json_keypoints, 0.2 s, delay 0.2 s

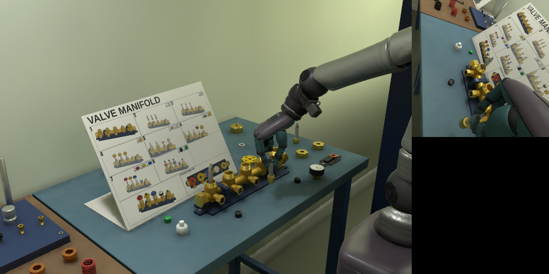R 404 68 116, -2 -2 -100, 66 75 -3, 1, tips 15 33 124, 17 55 126, 7 43 65, -9 41 58, -21 41 53. Base. Camera -229 935 632, 65 -65 -38, -71 -70 -1
{"arm": {"points": [406.8, 70.7, 236.2, 397.4, 60.2, 116.6, 411.3, 75.9, 116.0], "thumb": [14.9, 33.1, 124.0], "index": [17.2, 54.8, 125.9], "middle": [6.7, 43.2, 65.4], "ring": [-9.5, 40.8, 57.8], "little": [-21.4, 40.8, 52.9]}, "base": [0.0, 0.0, 0.000]}

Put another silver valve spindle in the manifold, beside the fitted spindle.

{"arm": {"points": [478.4, 125.7, 277.7, 464.1, 111.6, 159.0, 478.1, 125.8, 157.3], "thumb": [16.0, 44.4, 120.5], "index": [18.6, 43.1, 121.7], "middle": [6.7, 44.3, 63.4], "ring": [-10.5, 41.8, 55.8], "little": [-21.3, 41.3, 51.6]}}
